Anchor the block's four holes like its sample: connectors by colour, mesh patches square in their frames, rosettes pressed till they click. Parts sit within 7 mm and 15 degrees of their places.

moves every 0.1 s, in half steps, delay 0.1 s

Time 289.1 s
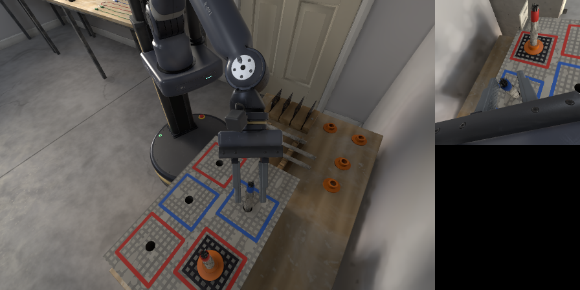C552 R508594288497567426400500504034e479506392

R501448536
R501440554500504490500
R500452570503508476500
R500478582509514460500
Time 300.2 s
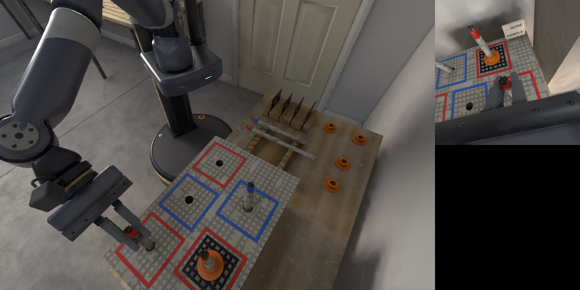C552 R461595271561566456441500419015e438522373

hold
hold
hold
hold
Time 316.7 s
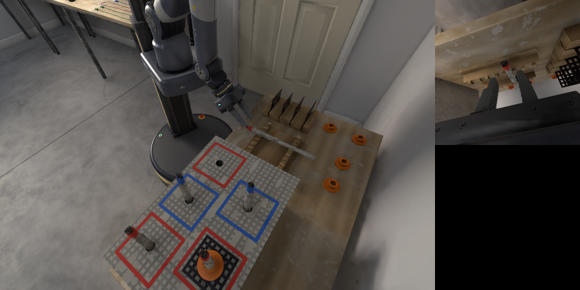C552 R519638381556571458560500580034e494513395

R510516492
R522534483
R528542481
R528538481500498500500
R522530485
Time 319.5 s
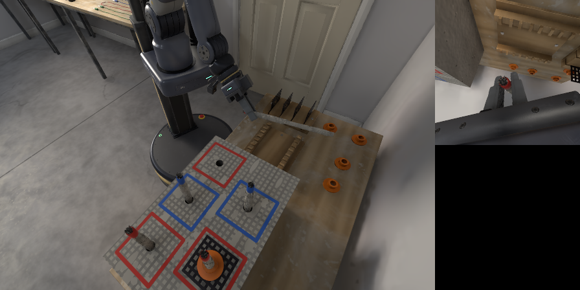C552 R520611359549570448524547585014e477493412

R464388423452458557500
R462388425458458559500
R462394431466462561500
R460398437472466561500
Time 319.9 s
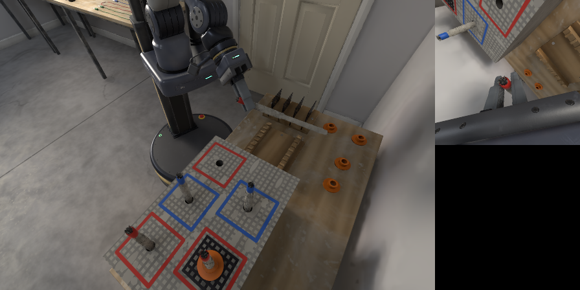C552 R512587342536570438471572564014e464485427

R458402441476468559500
R456402443478466561500
R459406447480466563500
R461408449482466563500
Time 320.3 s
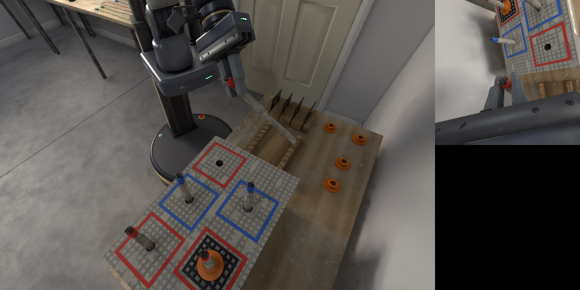C552 R504566330520572433427556539014e458482434

R461418453486464564500
R461436459490464564500
R467464467493470556500
R475490477495478544500
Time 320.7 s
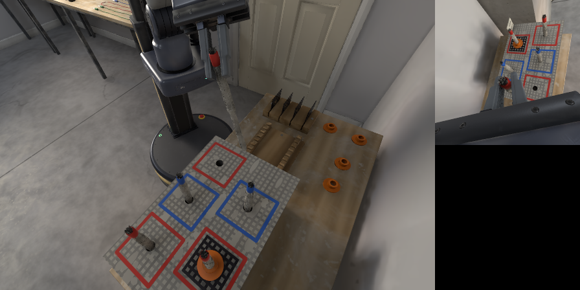C552 R495550320503571430402516511014e458482434

R488514488497488524500
R496524496
R498518500
R498506502500500500500
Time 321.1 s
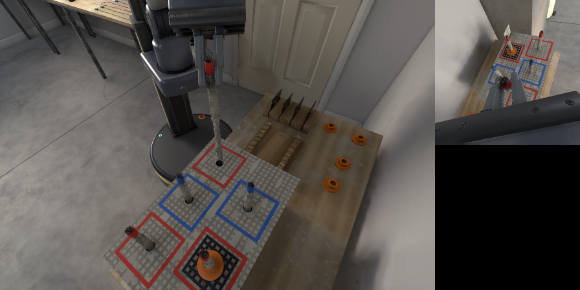C552 R493553318498570429400500504014e459483431

R500500502
hold
hold
R498504502
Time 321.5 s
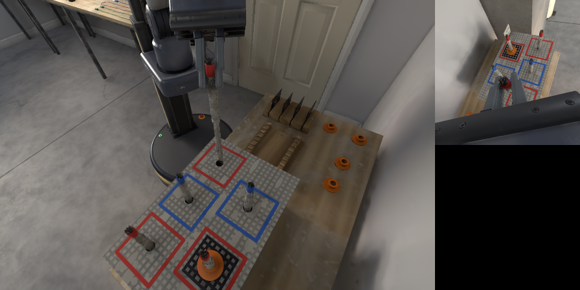C552 R493553318497570429400500504014e459483431

R498510502
R498518500502500500500
R498524500
R498528500
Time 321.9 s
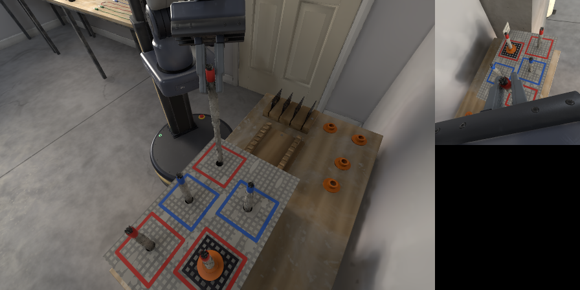C552 R493556318497571429400500504014e460483430

R500532500
R500550500
R500570500
R498590500
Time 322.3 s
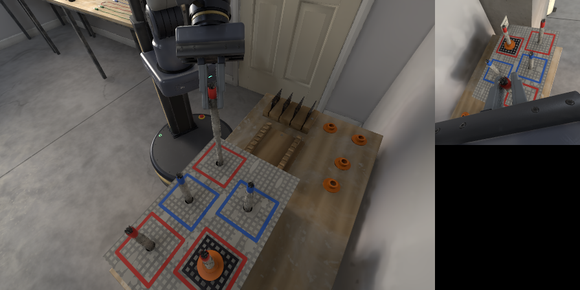C552 R493566318497571429400500504014e461484427

R498600500
R498598502
R498588502
R500564502
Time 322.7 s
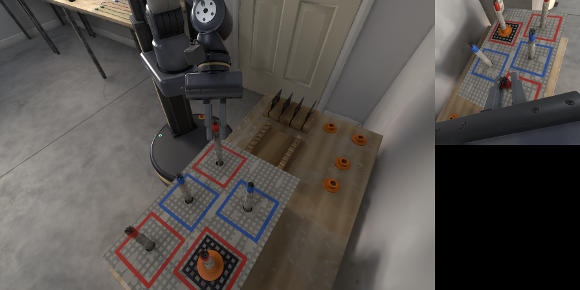C552 R493587317498571429400500504014e466488416

R500544502
R498520502
R498506502
hold
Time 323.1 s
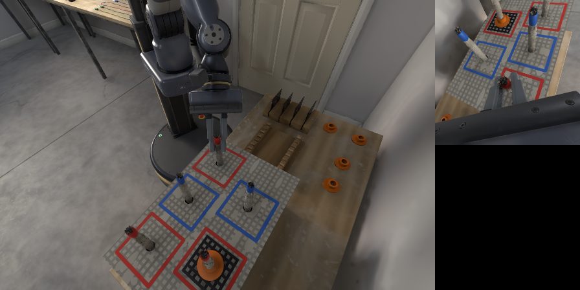C552 R493595318498571429400500504014e469492410

hold
R498498500500500500520
hold
hold
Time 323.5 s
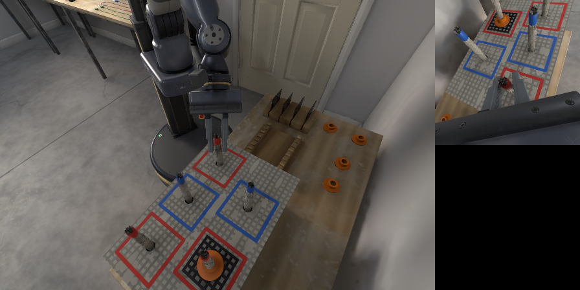C552 R493595318498571429400500504024e469492410

hold
hold
hold
R500490506500500500540
R500478516500500500540
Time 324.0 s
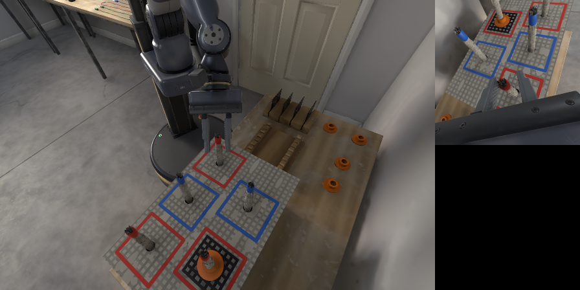C552 R493595318498571429400500504034e469492410

R501448534500502498540
R503424552502504492540
R518434570505508474540
R532458579511516456500
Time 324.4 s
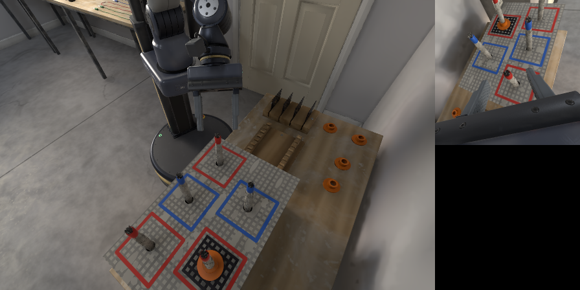C552 R494583326500571430400506506069e465487421

R540486579515524444500
R544504577518530435500
R542516573522534435500
R542522569524536437500
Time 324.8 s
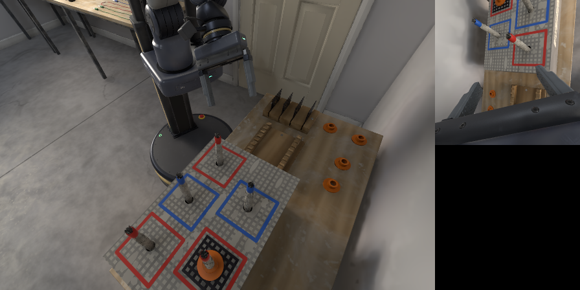C552 R504581345521575437419549531096e458482436

R542528567526536439500
R538530563528536443500
R538530565530538443500
R538530563531538445500
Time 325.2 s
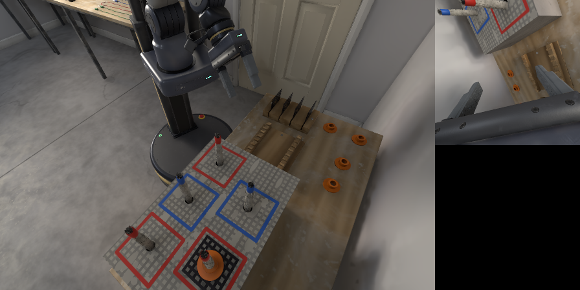C552 R512587358536574443454567558096e458482438

R536534565533542445500
R534536567535542447500
R534536571537544451500
R532536571539544455500
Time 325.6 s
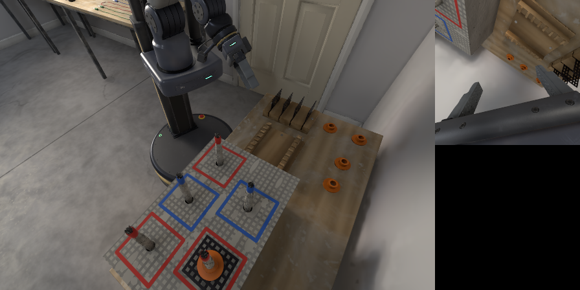C552 R519594372548570447504559581096e460482437

R530540575543544457500
R530542579545546461500
R528546585545548465500
R528550591545546467500
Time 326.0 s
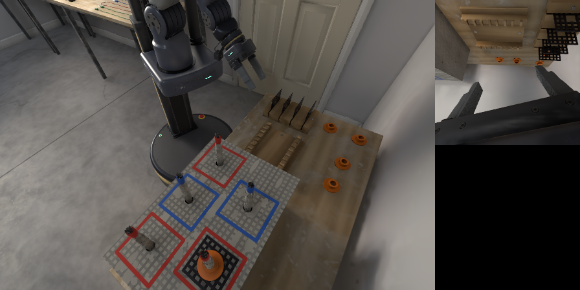C552 R526603389551571451548523584096e468484436

R529558597545544471500
R527564599539538479500
R526570591522518491500
R528576577506494502500
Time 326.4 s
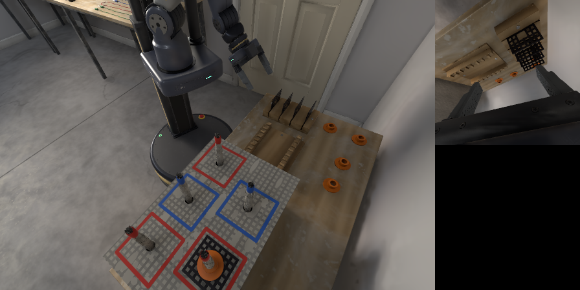C552 R532616410551575457574489567096e485489438

R529572545490474510500
R528564517482464514500
R524548497486474508500
R518526488496492502500
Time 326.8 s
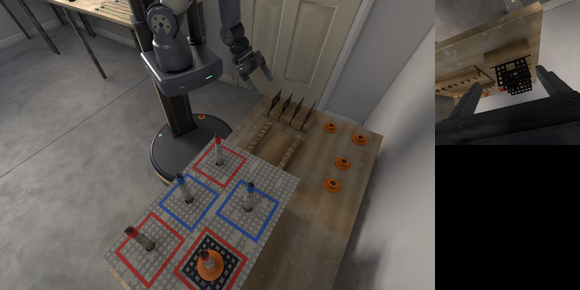C552 R539632418552575460561500579096e508502442

R508512490
R502502498
hold
hold
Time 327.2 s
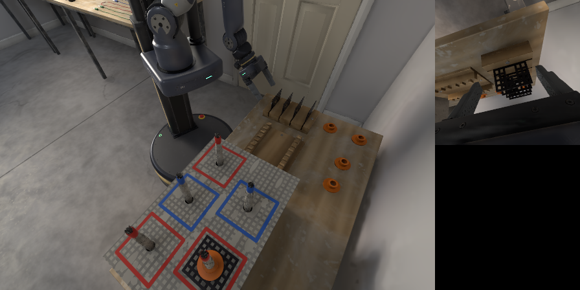C552 R541634416553575460560501580096e512506440

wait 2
R498500498
hold
R496498498
hold
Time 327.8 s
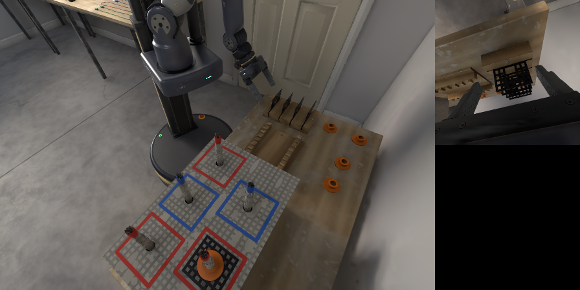C552 R541634416552575460560501580096e512506440

hold
hold
R514514492
R528526483
R533532479
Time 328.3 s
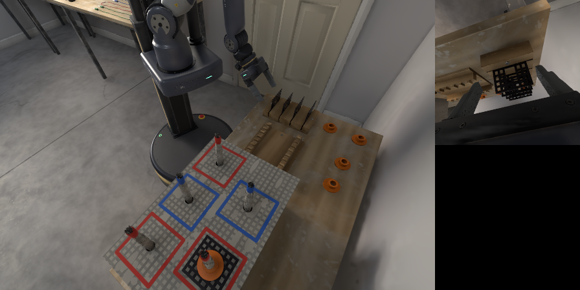C552 R543636415552575460560501580096e513507439

R531532479
R524526483
R512514490
R504506496
